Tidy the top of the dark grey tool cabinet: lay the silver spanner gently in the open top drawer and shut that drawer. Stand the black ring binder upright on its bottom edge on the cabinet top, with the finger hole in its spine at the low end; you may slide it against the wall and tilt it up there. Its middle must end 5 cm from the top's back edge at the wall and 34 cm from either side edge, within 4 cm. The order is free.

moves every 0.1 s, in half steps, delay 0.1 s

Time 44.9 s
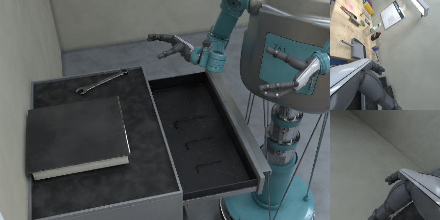C541 R486710571406489468469492595096t515488623i521606624m504606625e549740628 L563668475403489524526456586096t515512623i521394624m504394625e654723475

hold
Rm500498500
Ri498500500m500481499
Ri496500500m500456485
Ri495500500m501445462
Rm502459456
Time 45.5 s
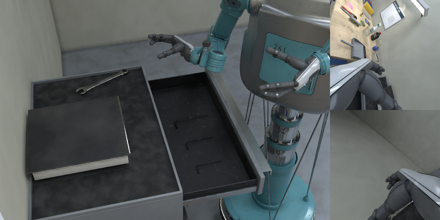C541 R486710571406489468469492595085t515488623i518605624m504572617e549740628 L563668475403489524526456586096t515512623i521394624m504394625e654723475

Ri498500500m502482469
Rm501496487
Rm500499494
Rm500500495
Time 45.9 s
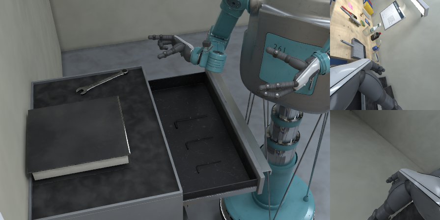C541 R486710571406489468469492595071t515488623i516605624m506544578e549740628 L563668475403489524526456586096t515512623i521394624m504394625e654723475

hold
R496496499501498503500
R489492494502496507500e499498502
R483488489502492511500e503498503
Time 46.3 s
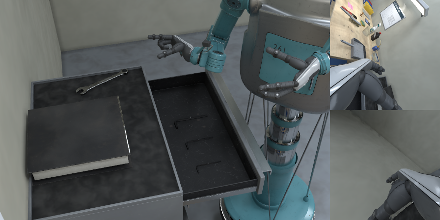C541 R486710570406488467468491594071t515488623i516605624m506544574e548740628 L563668475403489524526456586096t515512623i521394624m504394625e654723475

R476484485503488516500e502498507
R470480483504484518500e498496510
R467478480505480521500e498494510
R463478478507478522500e500494513
